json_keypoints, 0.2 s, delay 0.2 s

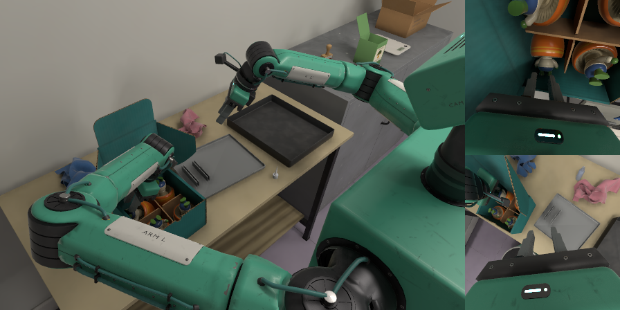R 640 -86 309, 34 33 -88, 65 -76 -3, 35. L 677 226 118, 20 39 -90, -98 15 -16, 24. Base. Camera 31 467 906, 52 -52 -68, -68 -74 4
{"right": {"points": [599.5, -125.4, 414.6, 622.0, -64.9, 309.8, 658.2, -106.7, 308.0]}, "left": {"points": [652.4, 178.8, 226.1, 655.1, 229.0, 114.9, 698.3, 222.4, 121.8]}, "base": [0.0, 0.0, 0.000]}

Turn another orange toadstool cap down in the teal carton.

{"right": {"points": [599.6, -125.6, 414.5, 622.1, -65.0, 309.7, 658.3, -106.8, 307.9]}, "left": {"points": [651.9, 175.1, 225.1, 658.0, 227.1, 115.5, 695.4, 221.1, 121.5]}}
